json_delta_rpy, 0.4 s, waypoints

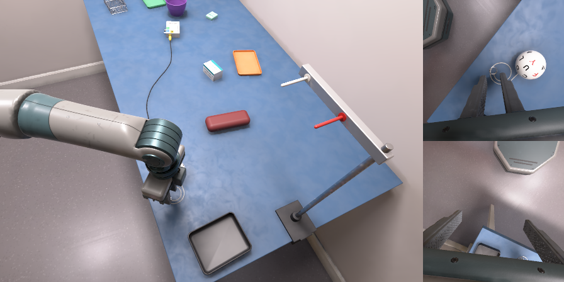R 473 -223 219, 0 0 -100, 0 100 0, 128. L 726 -50 53, 0 0 -100, 88 48 0, 27. Camera 613 -263 689, 42 34 -84, 72 -69 7

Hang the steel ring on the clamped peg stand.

{"right": {"position": {"x": -0.2, "y": 0.3, "z": -0.2}, "rotation": {"roll": -0.1, "pitch": 0.0, "yaw": 0.0}}, "left": {"position": {"x": 0.7, "y": 0.0, "z": -10.0}, "rotation": {"roll": -0.2, "pitch": -0.3, "yaw": -0.2}}}
